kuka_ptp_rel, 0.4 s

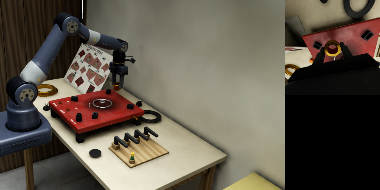R joints -1 43 66 0 71 -3, 597 8 173, 0 0 -100, 7 -100 0, 52. Torso joints 529. Base. Camera -394 -1350 870, 60 69 -41, 78 -62 9

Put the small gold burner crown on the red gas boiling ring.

PTP_REL {A1 3.53, A2 -12.96, A3 21.30, A4 0.00, A5 -8.31, A6 -3.55}
GRIP(45.0)
